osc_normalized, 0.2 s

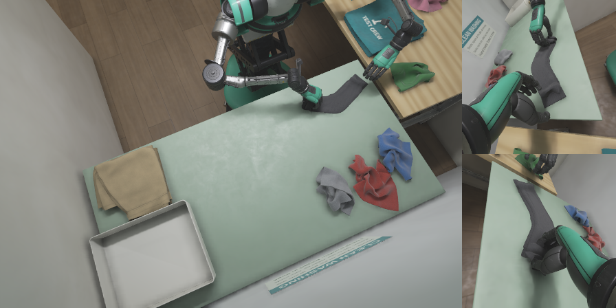R 515 -7 17, 2 4 -100, 54 84 5, 21, tips 15 29 125, 21 65 125, 4 66 125, -12 64 122, -28 66 109. L 516 292 80, 1 -2 -100, -38 92 -2, 55, tips 15 -12 125, 21 -82 126, 4 -81 125, -12 -82 122, -28 -84 109. Base. Camera 944 -578 1206, -27 10 -96, 40 92 -2

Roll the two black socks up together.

[0.007, 0.010, 0.001, 0.013, -0.010, 0.000, 0.71, 0.000, 0.006, 0.000, 0.000, -0.007, 0.000, 0.000, -0.008, -0.002, 0.000, -0.019, 0.000, -0.001, -0.011, 0.000, 0.000, 0.000, 0.000, 0.000, 0.000, 0.000, -0.14, 0.000, 0.000, 0.000, 0.000, 0.000, 0.000, 0.000, 0.000, 0.000, 0.000, 0.000, 0.000, 0.000, 0.000, 0.000, 0.000, 0.000, 0.000]
